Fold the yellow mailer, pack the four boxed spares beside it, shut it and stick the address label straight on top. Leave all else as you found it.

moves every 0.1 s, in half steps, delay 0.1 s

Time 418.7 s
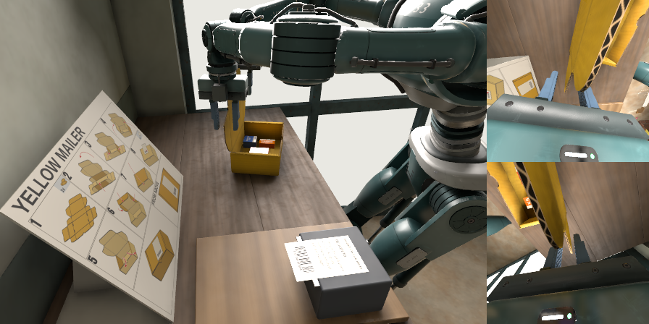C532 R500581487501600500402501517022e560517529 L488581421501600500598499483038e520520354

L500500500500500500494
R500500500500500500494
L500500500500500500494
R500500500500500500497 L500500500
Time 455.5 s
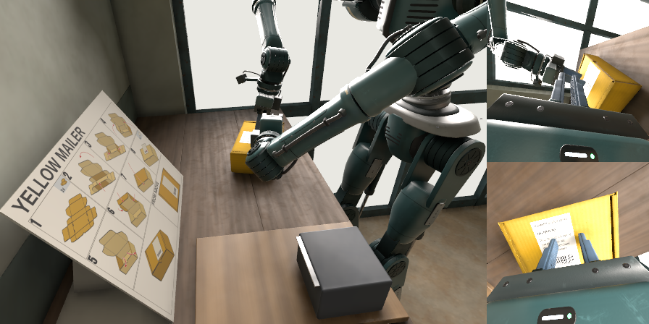C532 R509599455479598504518500598041e518504515 L519580424518510598498599490012e564525356

R514518460
R506526483
R502520499
R501508502
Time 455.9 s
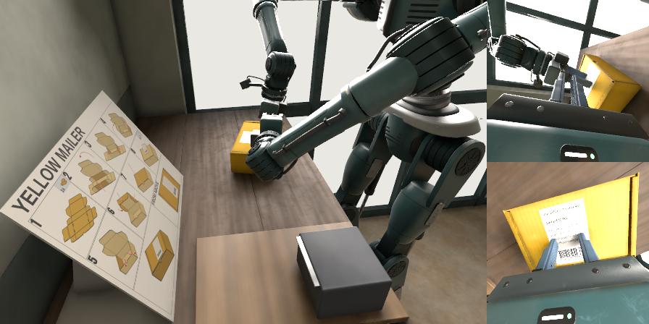C532 R511602449479598504518500598041e518507508 L519580424518510598498599490012e564525356

R503494501
R507480501e501480502
R526482496
R546496490
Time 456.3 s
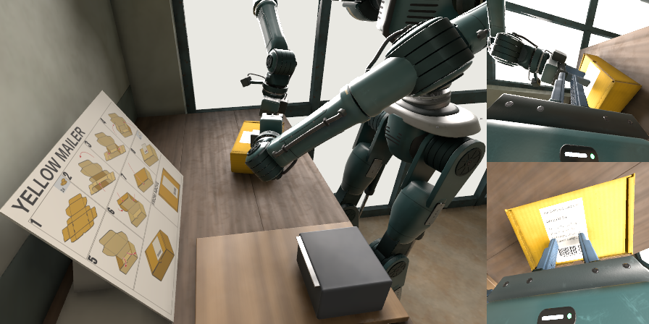C532 R512599449479598504518500598041e518505508 L519580424518510598498599490012e564525356

R538516491
R516526496
R503522501
hold
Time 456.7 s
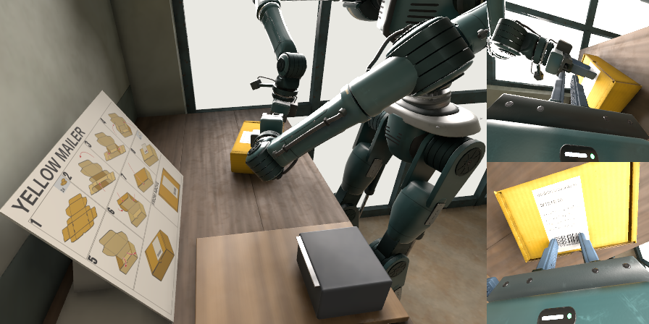C532 R519602447479598504518500598041e518507506 L519580424518510598498599490012e564525356

hold
R501508502499502498500
hold
hold
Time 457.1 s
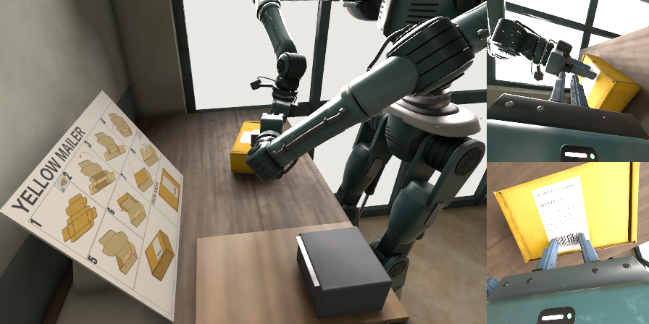C532 R519602447479598504519500598041e517507506 L520580424518510598498599490012e564525356

R493474503500500500530 L498500501500500500528
R481440506
R454420508498500501500e505444535
R434424513
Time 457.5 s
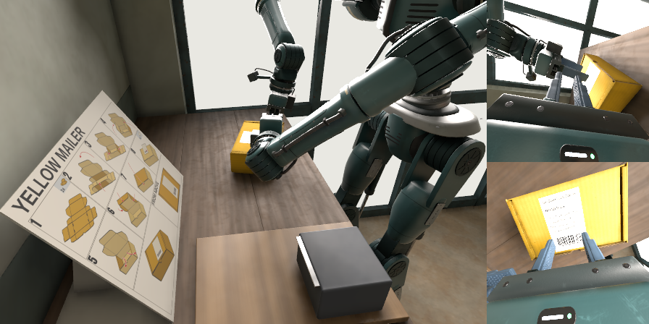C532 R516594448480598504519500598057e518503508 L519580424518510598498599490027e563525356

R422430516
R426440515
R452460509
R477482503
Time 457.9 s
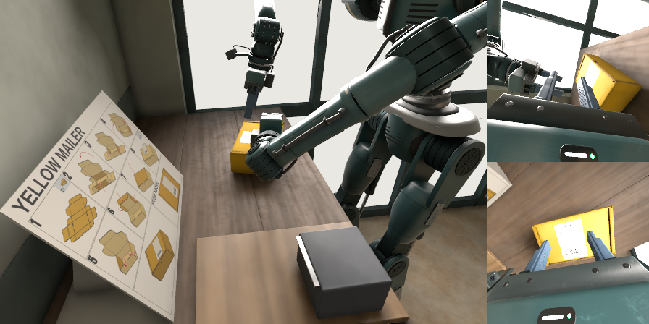C532 R501581451480598504519500598071e519495515 L519580424518510598498599490040e563525356

hold
hold
hold
hold
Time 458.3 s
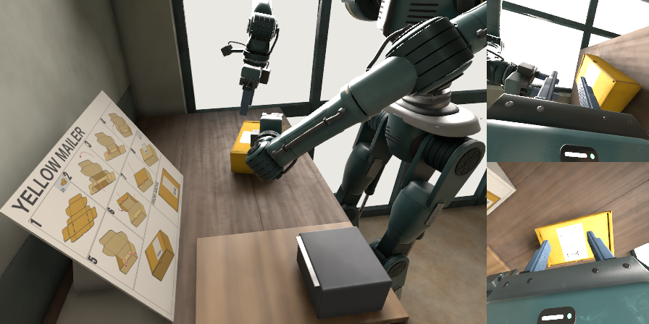C532 R500580451480598504519500598071e519494516 L519580424518510598498599490040e563525356

hold
hold
hold
hold
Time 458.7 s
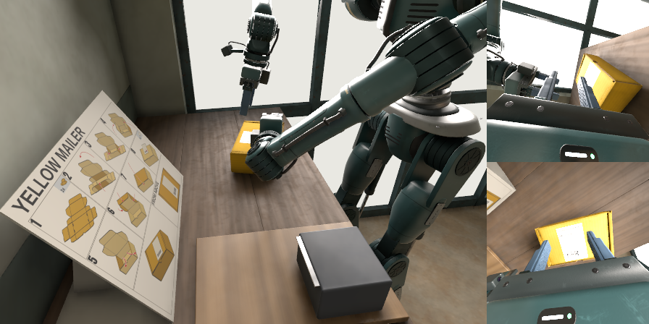C532 R500580451480598504519500598071e519494516 L519580424518510598498599490040e563525356

hold
hold
hold
hold
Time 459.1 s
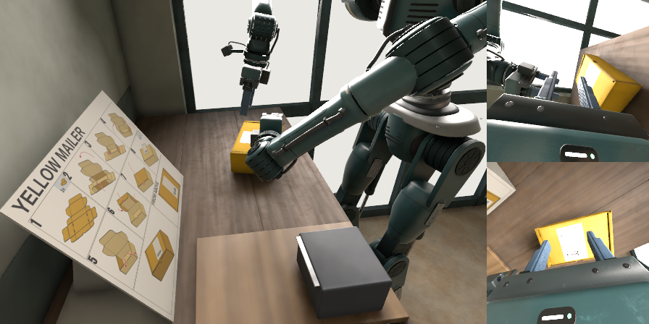C532 R500580451480598504519500598071e519494516 L519580424518510598498599490040e563525356

done
